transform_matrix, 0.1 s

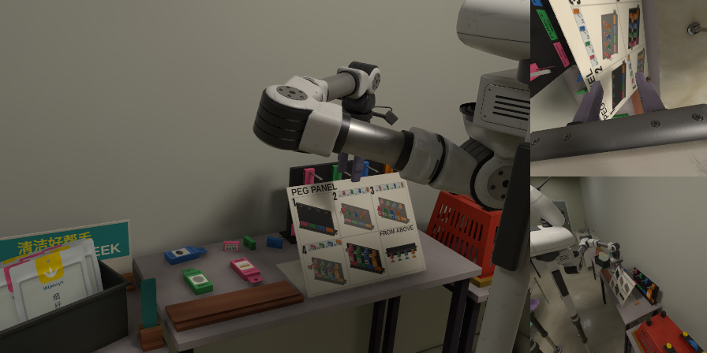R 611 -97 277, 8 -4 -100, -95 29 -8, 47. Base. Camera -145 892 702, 68 -65 -34, -68 -73 4
matrix: -0.289 -0.954 0.076 0.611 -0.957 0.286 -0.039 -0.097 0.015 -0.084 -0.996 0.277; gripper: 0.047
base: 0.000 0.000 0.000

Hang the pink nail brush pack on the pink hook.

matrix: -0.551 -0.822 0.145 0.611 -0.821 0.565 0.086 -0.030 -0.153 -0.072 -0.986 0.263
